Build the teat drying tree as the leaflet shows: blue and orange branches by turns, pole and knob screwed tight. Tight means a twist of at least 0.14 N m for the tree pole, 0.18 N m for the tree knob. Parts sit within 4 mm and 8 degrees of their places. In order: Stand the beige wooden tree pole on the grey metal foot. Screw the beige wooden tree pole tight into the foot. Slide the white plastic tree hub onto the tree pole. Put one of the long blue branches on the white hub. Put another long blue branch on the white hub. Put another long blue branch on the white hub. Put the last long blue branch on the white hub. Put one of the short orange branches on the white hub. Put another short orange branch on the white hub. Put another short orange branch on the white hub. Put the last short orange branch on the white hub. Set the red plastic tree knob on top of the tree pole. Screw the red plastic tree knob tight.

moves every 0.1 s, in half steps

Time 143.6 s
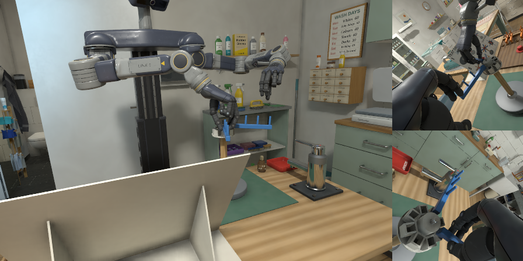C514 R520540424504599487600496500007t516535624i525556626m507557625r489543556l478542551e414494434 L567522470483594470547535581040t515481625i524426625m506426625r490460566l479461559e562489576

R514500503500462500500
R513498504499462499500
R513498504499464499500
R510498504501468499500
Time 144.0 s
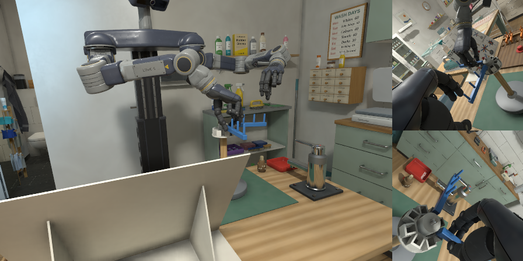C514 R524541425508599488596495527007t516535624i525556626m507557625r489543556l478542551e419497436 L567522470483594470547535581040t515481625i524426625m506426625r490460566l479461559e562488576

R504498504500482500500
R500498503499494499500
Re501494499
hold
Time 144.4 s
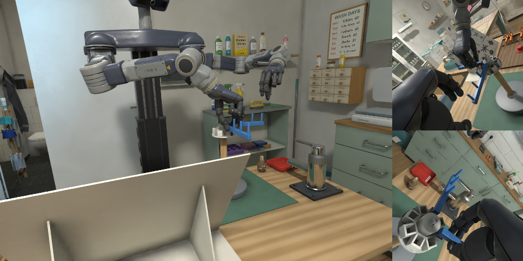C514 R524541425509599489594495533007t516535624i525556626m507557625r489543556l478542551e421497436 L567522470483594470547535581040t515481625i524426625m506426625r490460566l479461559e562489576

hold
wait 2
R496498499
hold
hold
